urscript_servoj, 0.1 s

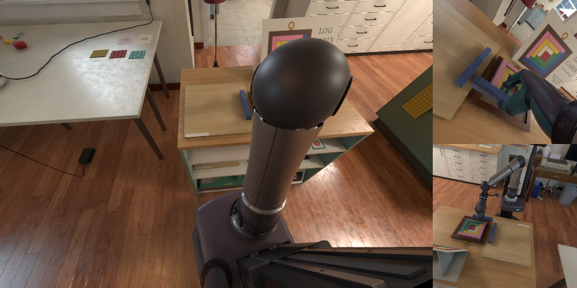R joints 0 12 -49 107 47 43 -65, 440 -262 91, 0 0 -100, 98 -19 0, 19, tips 15 30 124, 23 64 125, 6 64 125, -10 42 56, -22 42 51. Torso joints 406. Base. Camera 9 133 559, 53 -15 -83, -28 -96 0
servoj([0.0040, 0.2124, -0.8631, 1.8642, 0.8201, 0.7457, -1.1294])
rq_move(205)
set_thumb([0.015, 0.030, 0.124])
set_index([0.023, 0.064, 0.125])
set_middle([0.006, 0.064, 0.125])
set_ring([-0.010, 0.042, 0.056])
set_little([-0.022, 0.042, 0.051])
set_torso([0.406])
set_base([0.000, 0.000, 0.0000])

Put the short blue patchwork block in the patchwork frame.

servoj([0.1604, 0.3066, -0.8423, 1.8022, 0.9401, 0.8374, -1.2932])
rq_move(244)
set_thumb([0.015, 0.042, 0.121])
set_index([0.022, 0.059, 0.124])
set_middle([0.006, 0.058, 0.123])
set_ring([-0.011, 0.042, 0.057])
set_little([-0.021, 0.041, 0.051])
